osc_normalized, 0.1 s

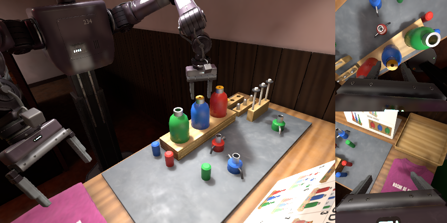R 646 -279 255, 39 22 -89, 48 -88 0, 110. L 554 263 211, 0 0 -100, -63 -77 0, 56. Base. Camera 1024 -270 585, -68 51 -53, 64 76 -8

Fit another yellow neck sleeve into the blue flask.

[0.000, 0.000, 0.000, 0.000, 0.000, 0.000, -1.00, 0.004, 0.001, -0.003, 0.000, 0.000, 0.000, -0.01, 0.000, 0.000, 0.000]
